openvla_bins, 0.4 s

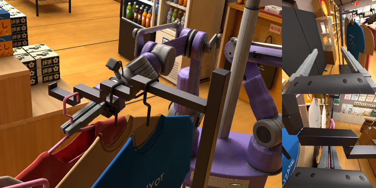R -156 75 792, -65 54 -54, -75 -35 55, 5. L 510 40 997, -54 41 -73, -84 -24 49, 80. Camera 1797, 8 -89 -46

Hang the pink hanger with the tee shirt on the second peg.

136 111 117 128 128 128 0 128 128 128 128 128 128 255
